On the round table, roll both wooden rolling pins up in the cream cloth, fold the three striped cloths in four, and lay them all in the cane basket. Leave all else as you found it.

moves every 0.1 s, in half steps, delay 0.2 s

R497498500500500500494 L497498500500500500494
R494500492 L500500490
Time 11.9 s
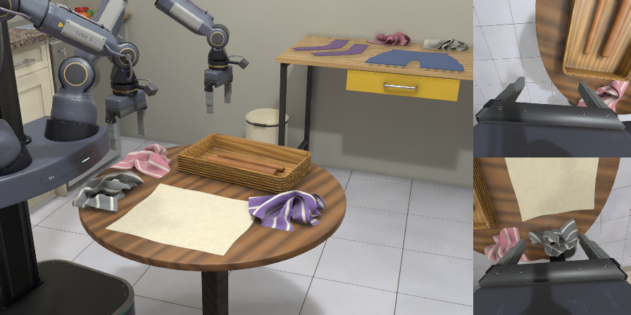C523 R428639606500600500455500411110e369540574 L485648706500600500455500411110e420545709

R490504483500500500488 L506504475500500500488
R484506469 L512508459
R480508463500500500491 L516510448500502500494
R476510455 L519510438
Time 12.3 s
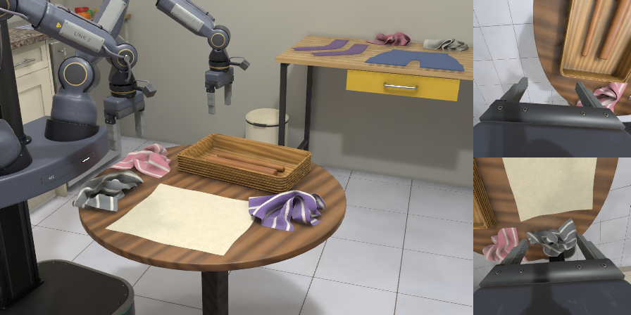C523 R427639604500600500455500411098e368540574 L486649703500600500455500411098e421545708

R474510452500500500494 L521514432500502500494
R472512446 L522516423
R471512444500500500494 L523516420500502497493
R468514441 L526516418
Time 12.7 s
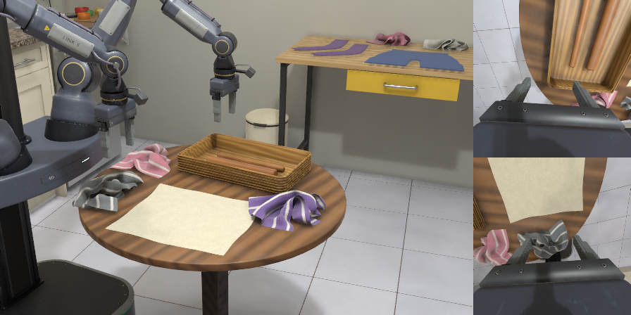C523 R423642595500600500455500411085e364539570 L491652690499600500454499411086e427548704

R467514440500500500494 L526518415500502500494
R470514440 L526518415500502500500
R471514444500500500494 L524516419500502500494
R472512446 L525516424
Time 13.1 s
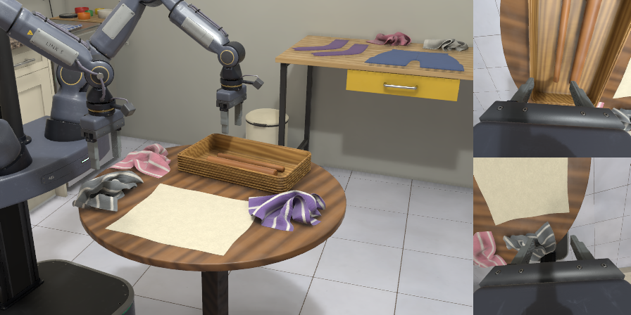C523 R417645583500600500455500411073e358539566 L496656672500600500453500412073e435552696

R472512449499500498494 L525516426499502498494
R475510454 L521514434
R477508460500500500494 L517512442499502498494
R482508466 L514510452
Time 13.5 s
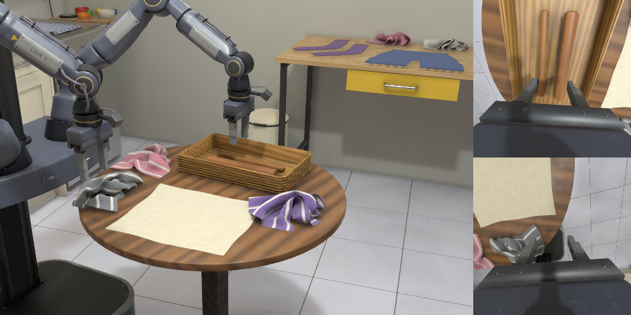C523 R411648572500600500455500411061e352538562 L502659657500600500451500413061e442558687

R487506472 L511506462
R490502483 L508502477
R494500492 L503500490500500500500
hold
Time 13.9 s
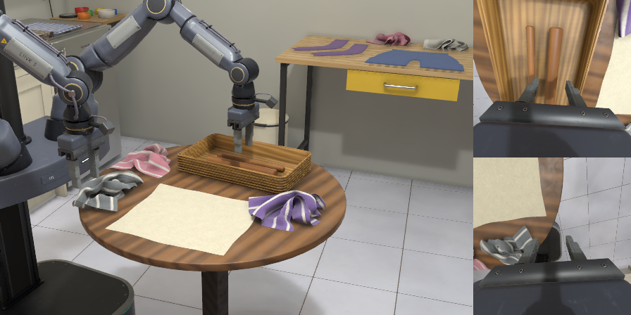C523 R408649565500600500455500411055e350539561 L505661648500600500451500413055e445562681

hold
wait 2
L497498502
R497498502
L497496502
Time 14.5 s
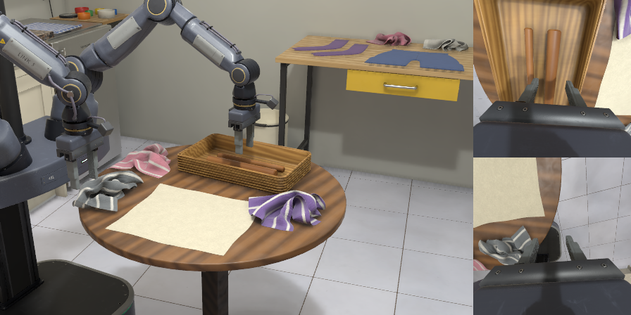C523 R408649565500600500455500411055e349539560 L505662647500600500451500413055e446563680

hold
L497498500
hold
L497502500
L497510502
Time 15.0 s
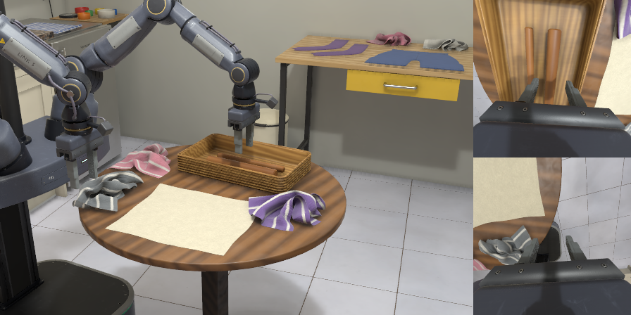C523 R408649565500600500455500411055e349538561 L505661647500600500451500413055e445562680

L495520504
L495532504
L495538504
L494542505
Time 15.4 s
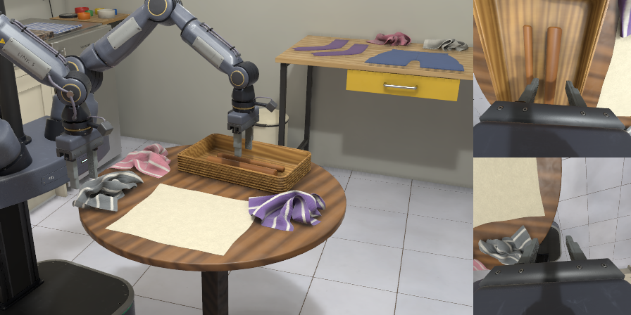C523 R408649565500600500455500411055e349538561 L504664648500600500451500413055e446563680

L494542505
L494540505
L494536505
L495526504
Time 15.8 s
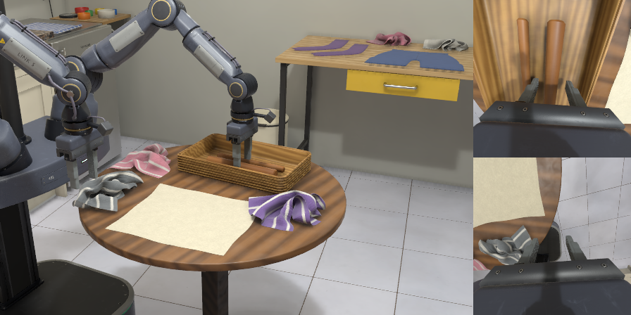C523 R408649565500600500455500411055e349538561 L503673648500600500451500413055e448567679

L497516502
L498506501
L498500501
L498498501500500500460
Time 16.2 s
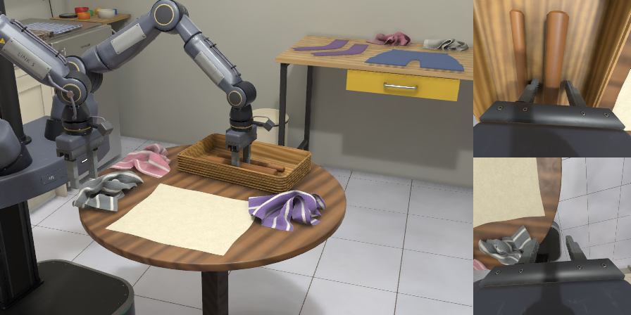C523 R408649565500600500455500411055e349538561 L503679649500600500451500413055e450569679

L498498501500500500460
L497498500500500500460
hold
L499498498500500500460
L500498500500500500463
hold
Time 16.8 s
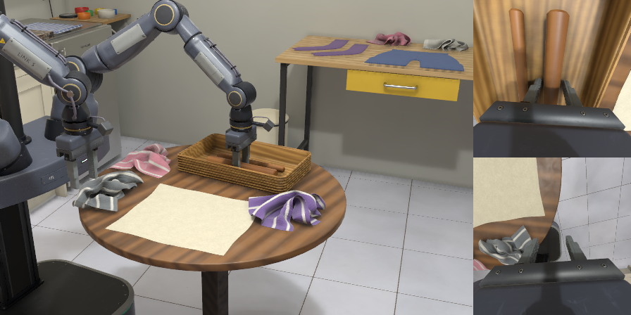C523 R408649565500600500455500411055e349538561 L503679649500600500451500413036e450569679

L498498501
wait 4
L497488500
L497476500
L496464498
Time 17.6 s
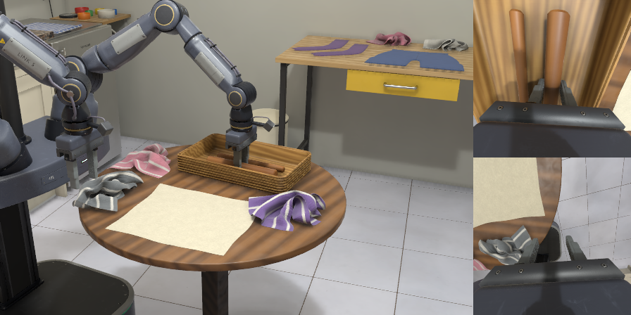C523 R408649565500600500455500411055e349538561 L503679649500600500451500413031e450569679

L495456496
L495452496
L495450496
L496454498
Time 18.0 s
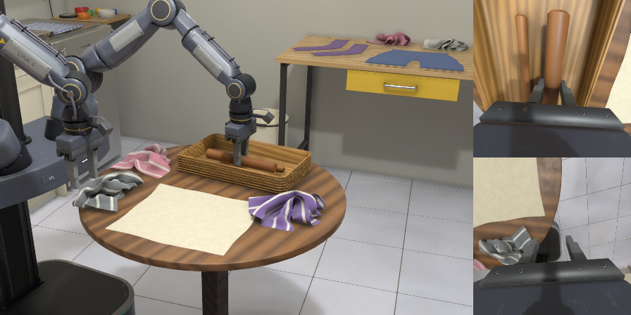C523 R408649565500600500455500411055e349538561 L502671648500600500451500413031e448566679

L496456498
L496466498
L496474498
L497484500
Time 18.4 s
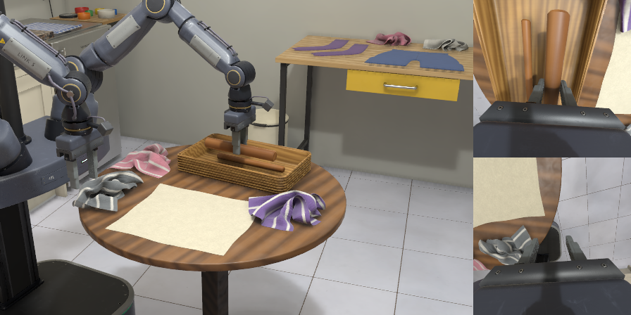C523 R408649565500600500455500411055e349538561 L502662648500600500451500413031e445561680

hold
hold
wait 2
L490498490500508500500
L482498479500516500500
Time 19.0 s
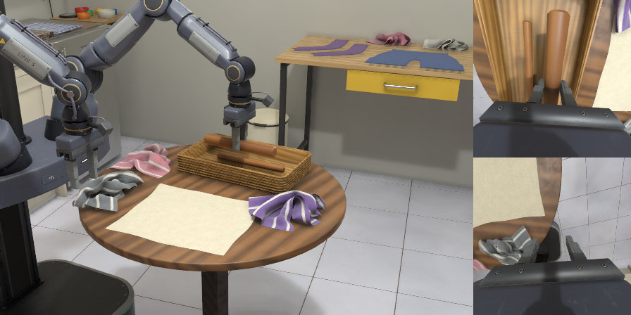C523 R408649565500600500455500411055e349538561 L501660648500600500451500413031e443560681

L476498468499522498500
L472498466499526498500
L468498461500530500500
L465498456500534500500
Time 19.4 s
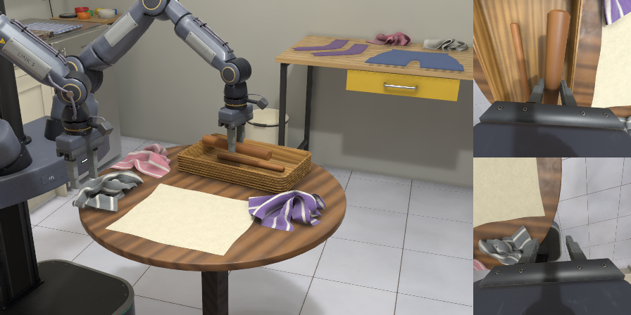C523 R408649565500600500455500411055e349538561 L498660643500600499441500419031e443559680

L461500452500538500500
L460500450500540500500
L459500448500540500500
L458500447500540500500
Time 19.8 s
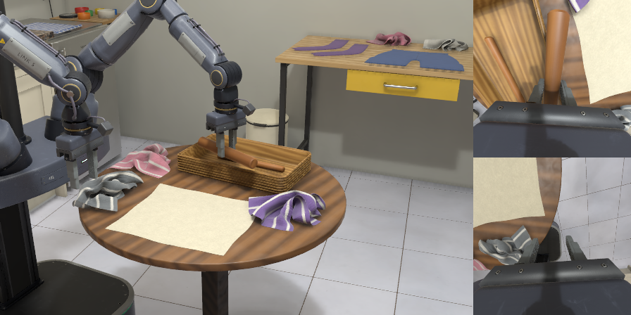C523 R408649565500600500455500411055e349538561 L491660634500600500423500436031e442558677

L458498447500540500500
L459498448500538500500
L459500448500538500500
L457500450500536500500
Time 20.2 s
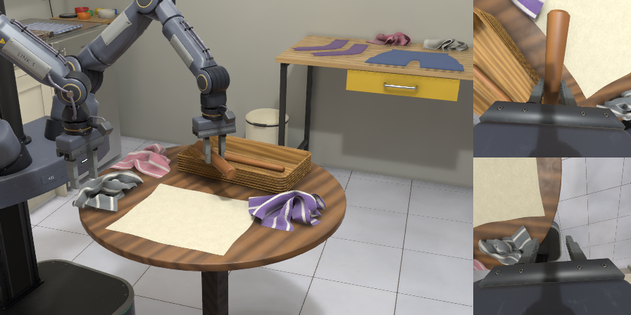C523 R408649565500600500455500411055e349538561 L483661623500600500408500461031e441558673

L460500453500534500500
L462500456500532500500
L466504458500530500500
L465506456500530500500e506514478
